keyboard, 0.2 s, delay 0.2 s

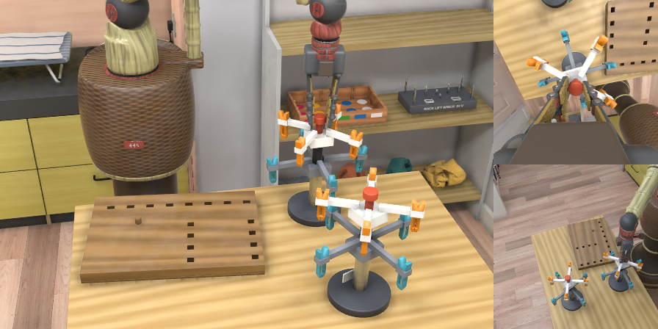R 177 774 1430, -1 100 -1, -100 -1 0, 29. Camera 1059, 0 54 84, 100 0 0

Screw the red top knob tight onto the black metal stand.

> x9
